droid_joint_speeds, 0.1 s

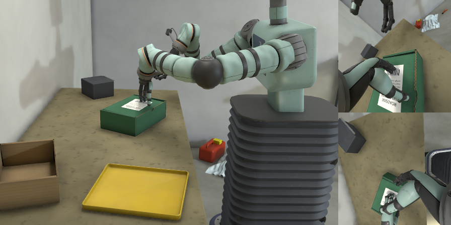R joints 51 26 -26 126 86 -138 -106, 507 -65 188, 81 52 -27, -14 -27 -95, 67, tips 13 -1 105, 18 79 106, 4 79 105. L joints 79 46 -65 88 110 -72 2, 539 62 89, -4 11 -99, -29 95 12, 67, tips 13 1 105, 17 -79 105, 4 -78 105. Torso joints 221. Base. Camera 495 1439 537, -3 -94 -34, -100 2 4

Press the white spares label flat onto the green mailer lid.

[0.00, 0.00, 0.00, 0.00, 0.00, 0.00, 0.00, 0.17, 0.000, 0.000, 0.000, 0.000, 0.000, 0.000, 0.000, 0.000, 0.000, 0.00, 0.00, 0.00, 0.00, 0.00, 0.00, 0.00, 0.16, 0.000, 0.000, 0.000, 0.000, 0.000, 0.000, 0.000, 0.000, 0.000, 0.000, 0.000, 0.000, 0.00]
